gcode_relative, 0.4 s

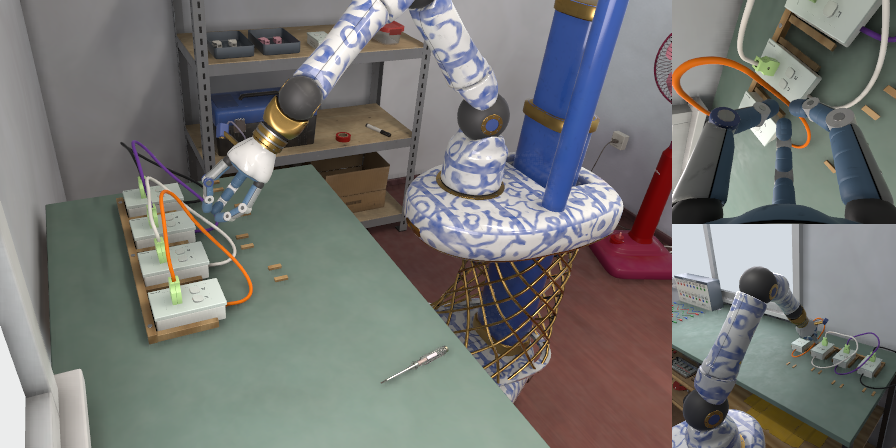R 676 65 128, 64 1 -77, -77 -1 -64, 14, tips 0 -15 147, 13 8 147, -13 7 147. Base. Camera 862 966 686, -36 -76 -54, -92 40 5

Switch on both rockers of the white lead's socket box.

G91 G1 X26.9 Y-3.0 Z-29.1 A0.0 B0.0 C0.0 S14.1
